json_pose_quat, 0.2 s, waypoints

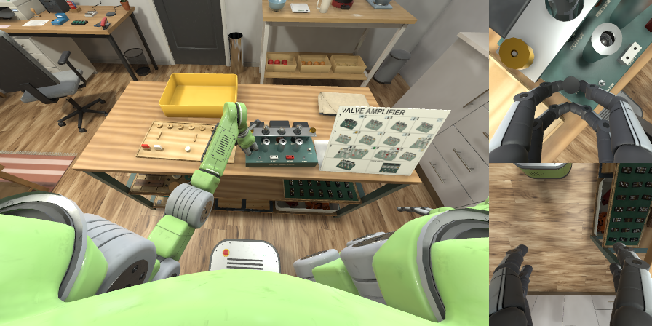R 218 -594 868, 0 0 -100, 100 3 0, 126, tips 18 -74 147, 18 74 147, -18 74 147, -18 -74 147. L 551 2 858, 17 -20 -97, -77 -64 0, 18, tips 19 17 147, 18 -17 146, -18 -5 142, -18 5 142. Base. Camera 101 1 1477, 52 2 -86, 4 -100 0
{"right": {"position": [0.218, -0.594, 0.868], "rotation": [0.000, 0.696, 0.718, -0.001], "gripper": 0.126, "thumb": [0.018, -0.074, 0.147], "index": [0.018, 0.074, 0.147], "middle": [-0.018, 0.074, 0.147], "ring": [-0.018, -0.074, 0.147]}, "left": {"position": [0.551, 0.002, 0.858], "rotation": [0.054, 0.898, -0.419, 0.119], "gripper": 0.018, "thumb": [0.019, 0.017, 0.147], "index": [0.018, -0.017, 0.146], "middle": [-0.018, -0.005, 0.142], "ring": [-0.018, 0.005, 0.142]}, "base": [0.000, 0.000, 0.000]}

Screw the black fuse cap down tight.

{"right": {"position": [0.217, -0.594, 0.868], "rotation": [0.001, 0.696, 0.718, -0.001]}, "left": {"position": [0.551, 0.001, 0.861], "rotation": [0.055, 0.895, -0.426, 0.117], "gripper": 0.003, "thumb": [0.018, 0.001, 0.139], "index": [0.019, 0.006, 0.136], "middle": [-0.018, 0.006, 0.136], "ring": [-0.018, -0.006, 0.136]}}
